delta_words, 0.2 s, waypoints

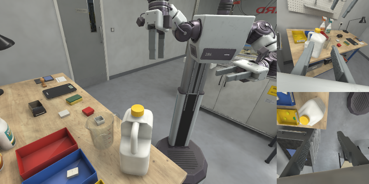R 71 124 485, 4 98 -22, 49 17 86, 72. L 324 188 479, -97 17 -18, -19 -2 98, 44. Camera 552, 1 49 87, 100 -3 0

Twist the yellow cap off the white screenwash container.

R left 25 down 38 near 35 tipaway 6 cw 40 tipright 6 L left 65 down 50 near 22 ccw 2 tipright 2
